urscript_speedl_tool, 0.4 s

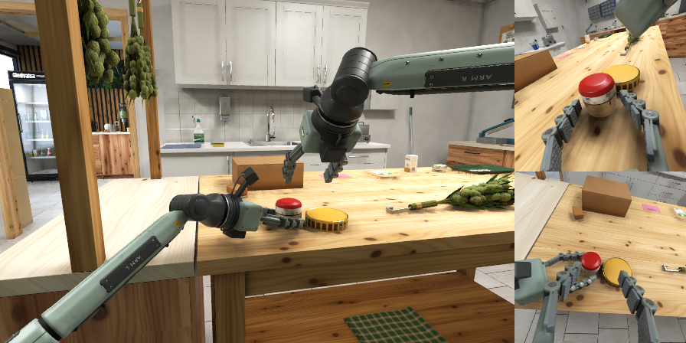R 105 111 548, -7 67 74, 100 0 10, 72. L 59 225 605, 71 31 63, 66 0 -75, 75. Camera 247, 0 19 98, 100 0 0

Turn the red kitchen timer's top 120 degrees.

speedl(in_tool([-0.010, 0.064, -0.100, 0.00, 0.00, 0.00]), a=5) # right
rq_move(67) # right
speedl(in_tool([0.019, -0.001, -0.143, 0.00, 0.00, 0.00]), a=5) # left
rq_move(90) # left
